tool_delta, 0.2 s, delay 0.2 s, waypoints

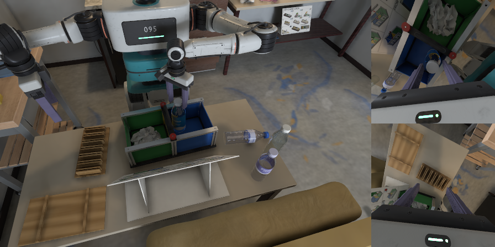R -453 534 482, 0 100 0, -48 0 88, 90. L -30 652 632, 0 100 1, -82 0 57, 63. Base. Camera 1616, 1 79 62, 100 -1 0

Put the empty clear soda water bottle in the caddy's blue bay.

R501501500500500501500 L500496451500501500500 B500500500
